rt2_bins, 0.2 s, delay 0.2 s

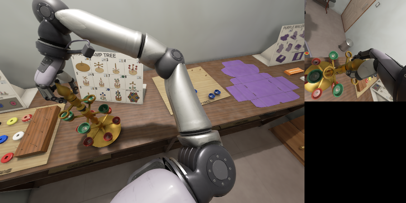R 426 85 308, 0 0 -100, -40 92 0, 26, tips 13 20 105, 20 59 105, 5 58 105, -8 34 55. Base. Head -31 54. Camera 115 -37 557, 50 -30 -81, -51 -86 0

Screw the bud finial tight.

0 128 128 128 128 128 44 228 128 132 127 128 125 128 128 125 128 128 128 128 128 128 128 128 128
